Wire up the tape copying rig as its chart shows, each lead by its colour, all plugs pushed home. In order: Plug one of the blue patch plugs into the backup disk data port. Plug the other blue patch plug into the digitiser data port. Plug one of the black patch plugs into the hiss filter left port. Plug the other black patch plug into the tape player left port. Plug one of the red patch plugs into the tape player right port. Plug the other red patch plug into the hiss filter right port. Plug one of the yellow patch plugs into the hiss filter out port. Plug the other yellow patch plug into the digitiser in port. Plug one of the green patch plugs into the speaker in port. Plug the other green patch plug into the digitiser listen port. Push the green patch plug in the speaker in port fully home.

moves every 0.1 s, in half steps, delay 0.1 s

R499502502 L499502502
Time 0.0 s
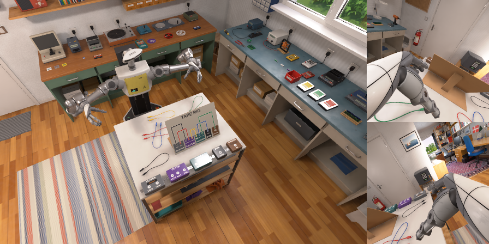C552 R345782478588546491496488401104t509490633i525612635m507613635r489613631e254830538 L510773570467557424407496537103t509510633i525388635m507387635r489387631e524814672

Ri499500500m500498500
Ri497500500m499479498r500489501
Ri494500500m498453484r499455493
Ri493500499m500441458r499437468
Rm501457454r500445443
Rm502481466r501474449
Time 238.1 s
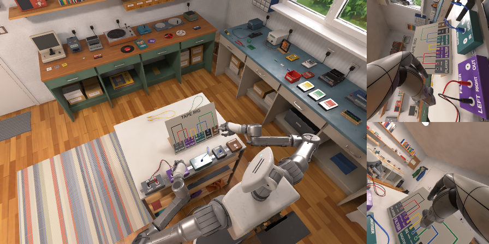C552 R558779445436576513427435521015t516529623i518572623m507547580r489544571e693766414 L478808395457573553456535417014t516471622i517427624m507453580r489456571e442789274

R535430559458530504500 L455418519508484449500
R532436554462536503500 L458418521506482449500
R529440550464540505500 L462416522506482449500
R526444547467542506500e495498505 L464416521506480449500
R526448545469542510500e493504506 L464420521506478449500
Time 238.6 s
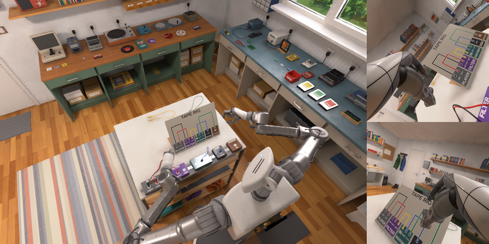C552 R566763459435576505443447563015t516529623i518572623m507547580r489544571e696757415 L468787401487584552491552415014t516471622i517427624m507453580r489456571e435777275

R525448541472544511500 L466420521506478451500
R527450541472544511500 L468420520506476451500
R523456535476540510500 L470420520506476451500
R519466526482532509500 L470422520506476451500
R510478516491522506500 L470422520507476453500
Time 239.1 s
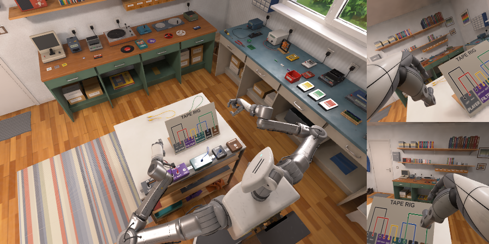C552 R571752469431572510472461588015t516529623i518572623m507547580r489544571e694757417 L461768406512582556528551419014t516471622i517427624m507453580r489456571e432773279

R505492505497510503500 L472422519507476453500e491488537
L475430517506480457500e492488535
L483444513504484466500
L489466507503488479500
hold
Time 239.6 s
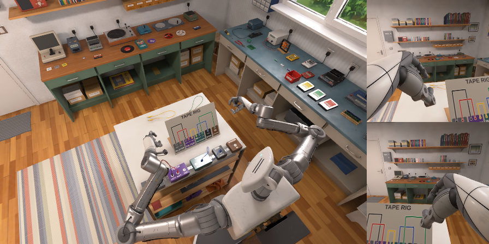C552 R572750471430570512479463590015t516529623i518572623m507547580r489544571e693758418 L456750411531571563560537429014t516471622i517427624m507453580r489456571e430770288

L500496498
hold
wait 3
R500498498
hold
hold
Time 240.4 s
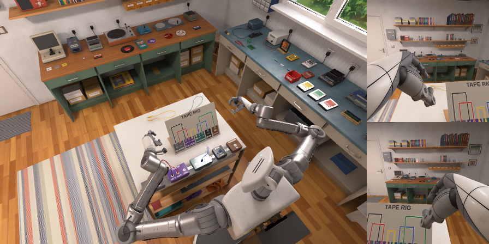C552 R572750471430570512479463590015t516529623i518572623m507547580r489544571e692758418 L455750411531571564560537430014t516471622i517427624m507453580r489456571e430771289

hold
B500501500
B500504498
B499509496
B499514495
B499519493
B499524491
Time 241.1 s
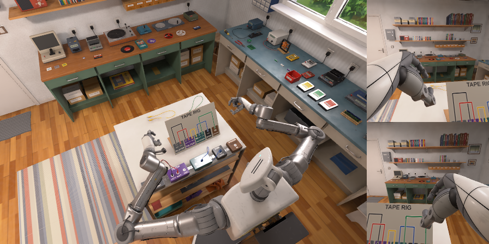C552 R570750469430570513480463591015t516529623i518572623m507547580r489544571e689758414 L454750411531571563559537429014t516471622i517427624m507453580r489456571e425771288

B498528489
R499498496 B498533488
B497537486
B497542485
B497546483
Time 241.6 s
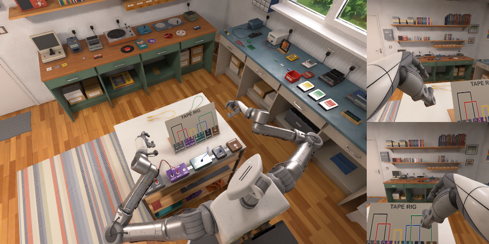C552 R563750461431570516484463591015t516529623i518572623m507547580r489544571e679758399 L444750408534571562556537426014t516471622i517427624m507453580r489456571e409771286

B498550481
B497553480
B497557479
B497560477
B497564476
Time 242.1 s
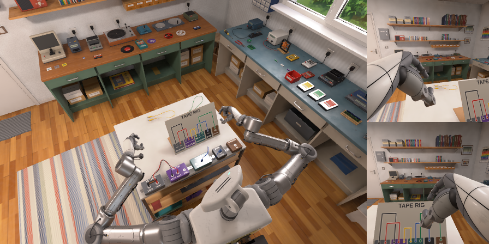C552 R550750449432570521490463592015t516529623i518572623m507547580r489544571e661758379 L427750404538571559551537423014t516471622i517427624m507453580r489456571e383771286

B496566475
B496569474
B497571473
B497573473
B497575472
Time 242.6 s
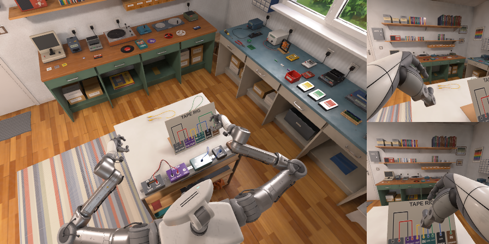C552 R534750435434570527498463593015t516529623i518572623m507547580r489544571e641758359 L408750401543571556544537419014t516471622i517427624m507453580r489456571e358771287

B496576472
B496577471
B496579470
B497579470
B496579471
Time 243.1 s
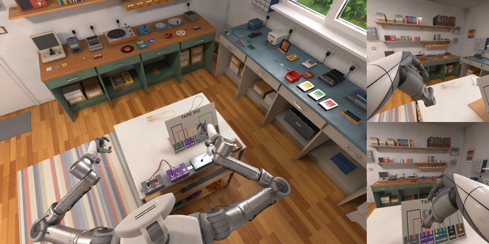C552 R511750419438570534509463592015t516529623i518572623m507547580r489544571e605758329 L381750400549571551535537414014t516471622i517427624m507453580r489456571e314771293

B496579471
B496578471
B497577471
B497577471
B497575472
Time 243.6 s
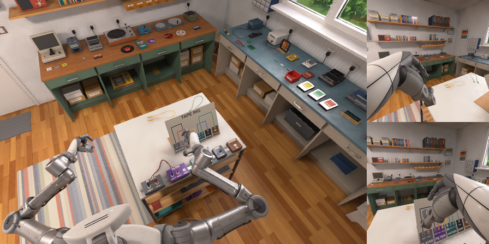C552 R489750408441570540517463591015t516529623i518572623m507547580r489544571e578758311 L359750402554571546526537411014t516471622i517427624m507453580r489456571e286771300

B496574472
B496571473
B497569474
B497566475
B497564476
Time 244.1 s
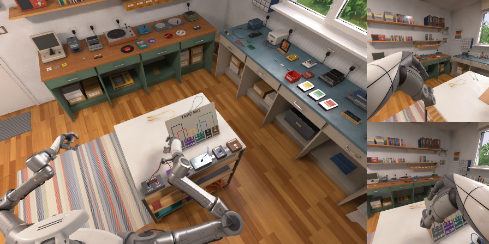C552 R464750398446570546527463589015t516529623i518572623m507547580r489544571e539758291 L334750406559571540517537409014t516471622i517427624m507453580r489456571e248771314

B497561477
B497557479
B497554480
B497551481
B497546482
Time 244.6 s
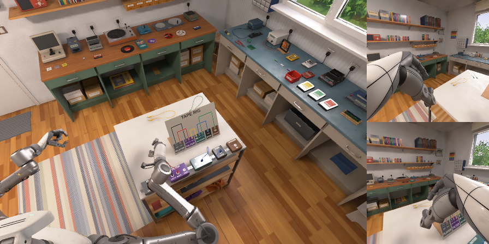C552 R445750393450570550534463586015t516529623i518572623m507547580r489544571e512758280 L316750411562571535509537408014t516471622i517427624m507453580r489456571e223771326

B497542484
B498538486
B498534488
B499530489
B500525490
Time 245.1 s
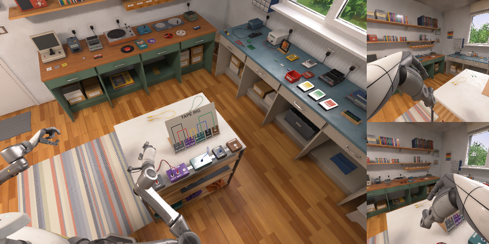C552 R434749387452570553539463584015t516529623i518572623m507547580r489544571e494758275 L306749412563571532504538408014t516471622i517427624m507453580r489456571e208771333

R486504518498500499500 B500521492
L493510514498500499500 B500515495
B499509497
B499504498
hold
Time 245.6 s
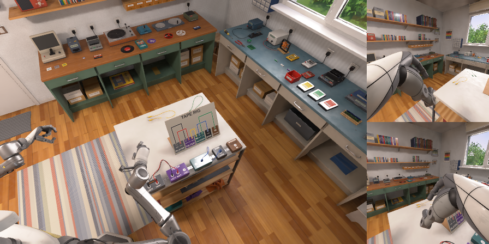C552 R427750389454571553540463584015t516529623i518572623m507547580r489544571e487758275 L300750417564571530502537407014t516471622i517427624m507453580r489456571e202771337

hold
L494506508
hold
hold
hold
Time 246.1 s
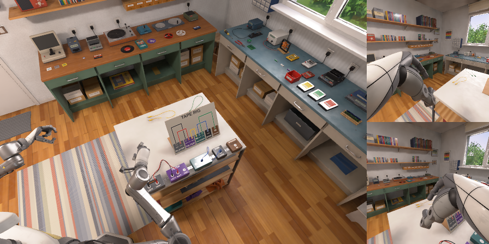C552 R428750389454571554540463584015t516529623i518572623m507547580r489544571e487758275 L300750416564571530502537407014t516471622i517427624m507453580r489456571e202771337

hold
hold
hold
hold
B501500500
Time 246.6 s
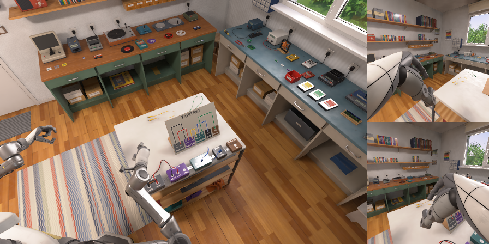C552 R428750388454571554540463584015t516529623i518572623m507547580r489544571e487758275 L300749416564571530502537407014t516471622i517427624m507453580r489456571e202771337

B504502500
B511506500
B518510500
B525513501
B532516501
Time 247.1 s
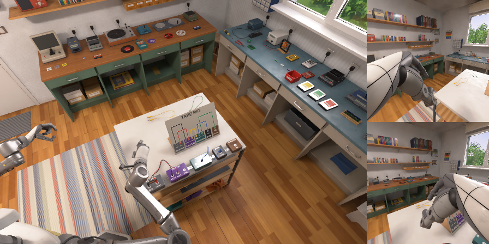C552 R426749394454571554540463584015t516529623i518572623m507547580r489544571e486758280 L299749421564571530502537407014t516471622i517427624m507453580r489456571e201771341

B538519501
B543522500
B548525501
B553527501
B557529501
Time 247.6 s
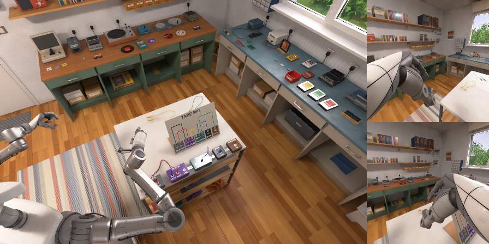C552 R418749421454571553540463584015t516529623i518572623m507547580r489544571e479758309 L291749448564571530503537407014t516471622i517427624m507453580r489456571e193771369

B560531501
B561531501
B563533503
B564533500
B563532500
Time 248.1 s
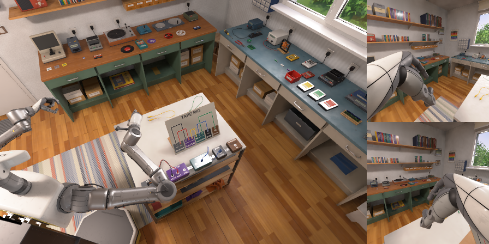C552 R410750452453571553540463584015t516529623i518572623m507547580r489544571e471758336 L282749479564571531503537407014t516471622i517427624m507453580r489456571e186771396

B561532501
R486494493 B557530502
B554528502
B551526501
B546524500
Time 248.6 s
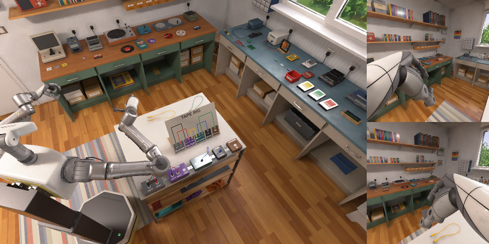C552 R399749485453571553539463584015t516529623i518572623m507547580r489544571e462758370 L271749511564570531504537407014t516471622i517427624m507453580r489456571e176771428

B542521500
B537519501
B530515501
B522511501
B515508500
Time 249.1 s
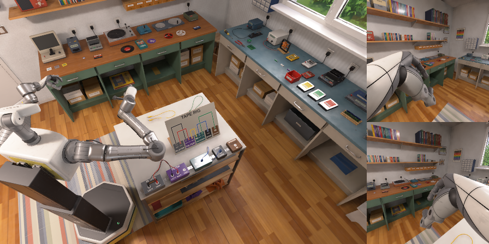C552 R392750509453571553539463584015t516529623i518572623m507547580r489544571e455758392 L265750534564571531504537407014t516471622i517427624m507453580r489456571e169771453

B508504500
hold
hold
hold
hold
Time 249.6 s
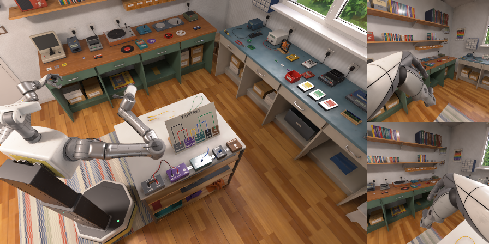C552 R392749510453571553539463584015t516529623i518572623m507547580r489544571e455758395 L265750536564571531504537407014t516471622i517427624m507453580r489456571e168771455

hold
hold
hold
hold
hold
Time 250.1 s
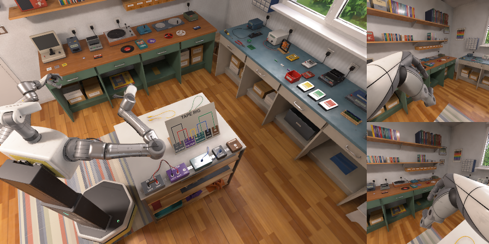C552 R392750511453571553539463584015t516529623i518572623m507547580r489544571e455758395 L265750536564571531504537407014t516471622i517427624m507453580r489456571e169771455

R509524504496494501500
R522550513490488500500
R537580524484480502500
R545600532480474501500
R552610536477470500500
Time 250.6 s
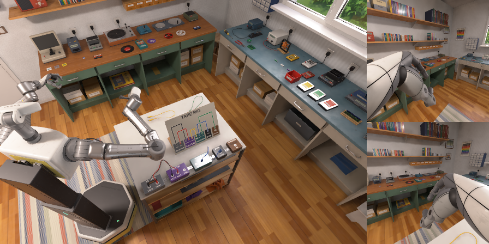C552 R398765515446575538528473592015t516529623i518572623m507547580r489544571e455754393 L265750536564571531504537407014t516471622i517427624m507453580r489456571e169771455

R555610538477470500500
R557608539477470498500
R555608540476470494500
R553606540477468491500
R551606539479468489500
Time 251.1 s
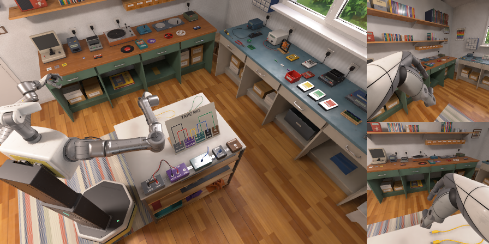C552 R413793524442581506500493600015t516529623i518572623m507547580r489544571e453753408 L265750536564571531504537407014t516471622i517427624m507453580r489456571e169771455

R549608537478470487500
R546610536480472486500
R541612533482474486500
R538614530484476485500
R531608523488482486500
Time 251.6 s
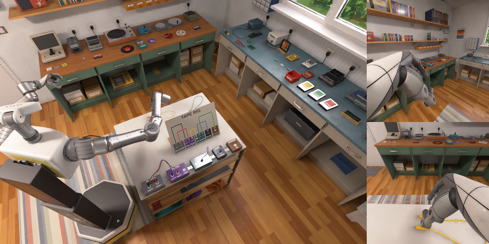C552 R425822533451584478475511596015t516529623i518572623m507547580r489544571e437765436 L265750536564571531504537407014t516471622i517427624m507453580r489456571e169771455

R523596517493486487500
R517570510495492489500
R509540504498494492500
R504518499499498494500
hold
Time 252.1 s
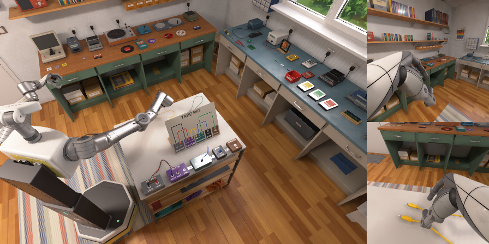C552 R429838535458586470468517593015t516529623i518572623m507547580r489544571e421767454 L264750536564571531504537407014t516471622i517427624m507453580r489456571e168771455

hold
hold
hold
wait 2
R497500495
hold
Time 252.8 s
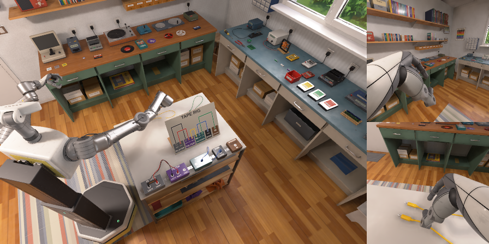C552 R429838536459586470469517593015t516529623i518572623m507547580r489544571e421767454 L265750536564571531504537407014t516471622i517427624m507453580r489456571e168771455

hold
hold
R483508490503500495500
R463516484504498493500
R453524477504498491500
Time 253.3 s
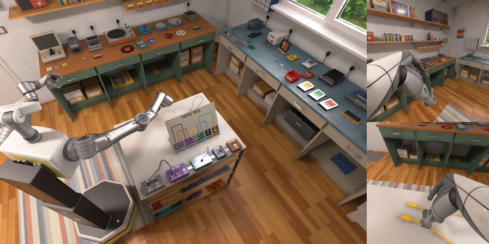C552 R428839535460587471469517593015t516529623i518572623m507547580r489544571e424769450 L264750537564571531504537407014t516471622i517427624m507453580r489456571e168771455

R451528479504498491500e527516458
R461532485502500493500
R475530492501500498500
R488526495502500500500
R497520495
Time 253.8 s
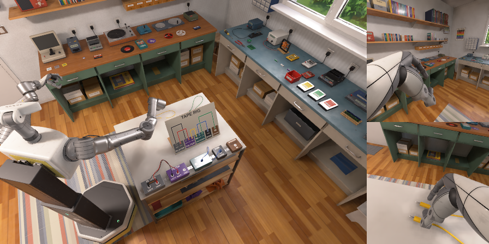C552 R418847532466590472469517593015t516529623i518572623m507547580r489544571e430775439 L264750536564571531504537407014t516471622i517427624m507453580r489456571e168771455

R501514496
R501510498
hold
R500504498
Ri500501501
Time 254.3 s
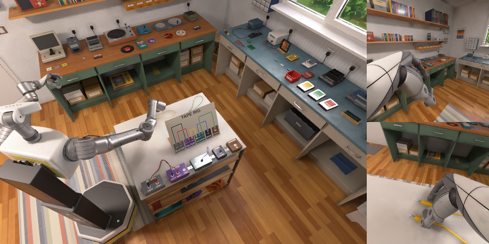C552 R418849531466590473469517593014t516529623i518572623m507547580r489544571e430776440 L264750536564571531504537407014t516471622i517427624m507453580r489456571e168771455

hold
R500504498
R500506498i499502502
R498510500
hold
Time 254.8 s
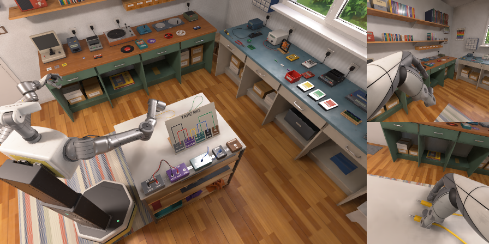C552 R418849532466590473469517594013t516529623i518570623m507547580r489544571e429776440 L264750536564571531504537407014t516471622i517427624m507453580r489456571e168771455

hold
Ri498505503
Ri498506503
Ri498507503
Rt501504500i500500502
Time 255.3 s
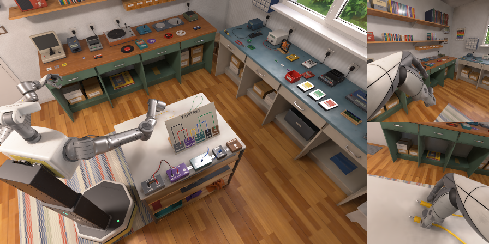C552 R417849532466590473469516594013t516529623i518569622m507547580r489544571e429776441 L264750536564571531504537407014t516471622i517427624m507453580r489456571e169771455

Rt501506500i500497502
Ri500497501
Rt501506500i500496501
Rt501506500i500497501
Rt501506500i500497501
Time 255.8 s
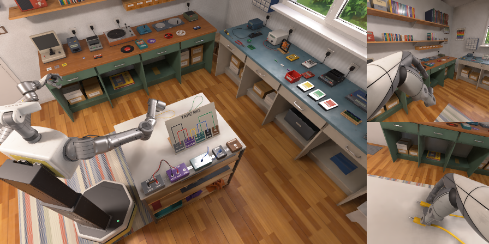C552 R417850532466590473469516594004t517536623i519564623m507547580r489544571e429776441 L264750536564571531504537407014t516471622i517427624m507453580r489456571e169771455

Rt501506500i500497501
Rt500503499i500499500
Rt501508496i501494497m500500498r500500498
Rt501513494i502489494m500500496r500500497
Rt501514494i502487494r500500497
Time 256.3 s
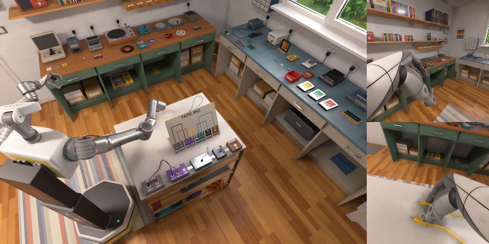C552 R417850532466590473469517594000t518540622i519562622m507547578r489544569e429776441 L264750536564571531504537407014t516471622i517427624m507453580r489456571e169771455

R501502496t501514495m500500497r500500497
R501496496t501514495m500500497r500500497
R501486496t501513495m500500497r500500497
R499476496t501509496i502492496m500500497r500500497
R500470498t500505498i501496498m500500497r500501497
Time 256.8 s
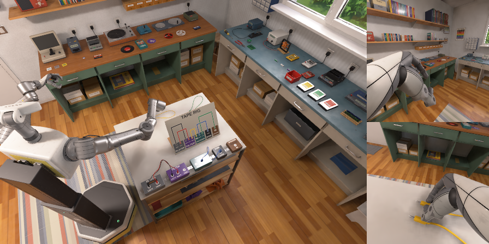C552 R418847532467590472469517593000t518540622i519562623m507547573r489544565e430775439 L265750536564571531504537407014t516471622i517427624m507453580r489456571e168771455

R500468498t500505498m500500497r500501497
R500464498t500505498m500500497
R500472498t500506498m500501497r500501498
R500486498
hold
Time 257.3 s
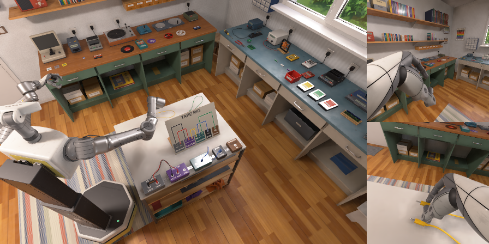C552 R418840532467590472469517593000t518540622i519562623m507548568r489545561e433772438 L265750536564571531504537407014t516471622i517427624m507453580r489456571e168771455

R500500498t500506498r499501499
hold
hold
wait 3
R499476496508494498500 L500526492
R500444494516486498500 L500554485500502500500
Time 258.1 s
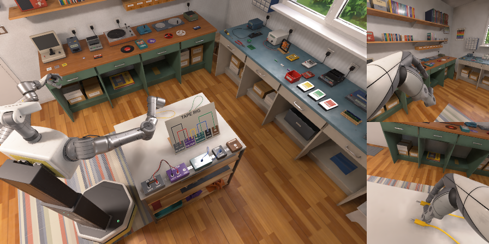C552 R417840532467590473468517593000t518540622i519562623m507548568r488546560e434771437 L265750536564571531504537407014t516471622i517427624m507453580r489456571e168772454

R501408487526480496500t500506498i501494498e541462465 L500588475500506500500
R499384486532476494500t500508497i501493497e545452458 L498608468500506500500
R498370484535474493500t500509496i501491496e544450452 L499622461500506500500
R499370486537474493500t501511496i502490495e536454456 L501620463500506500500
R500372485538476488500t501512495i502489494 L501598471500506500500
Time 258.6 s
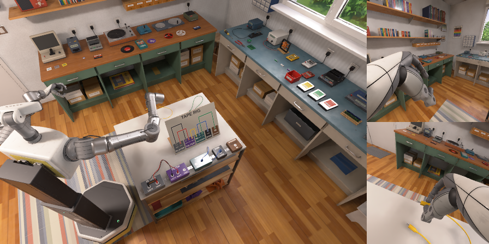C552 R418813530476597492451495587000t518540622i519562623m507548568r488546560e445760425 L265775529565571528499537407014t516471622i517427624m507453580r489456571e170790438

R501372487538476486500t501514495i502488494 L501572479
R499374486540478486500t501513495 L499540488
R497374486539478484500t501514494i502488494
R499372488541480482500t501514495i503487494e518452467 L499502496
R497372488540482480500t501514495
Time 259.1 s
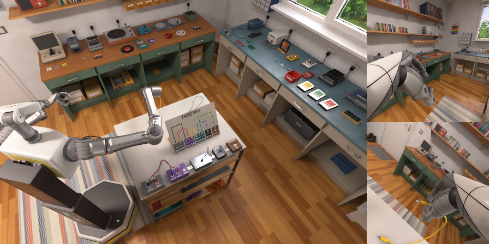C552 R418783529487597519434477572000t518541622i519561622m507548568r488546560e451751416 L265788526566571527498537407014t516471622i517427624m507453580r489456571e171795431

R497374488542484477500t501514495
R495378489541484475500t501514494
R496376491541486473500t501514494i500487493
R494378493540488471500t501514494
R484382500540488469500t501514494e499464502
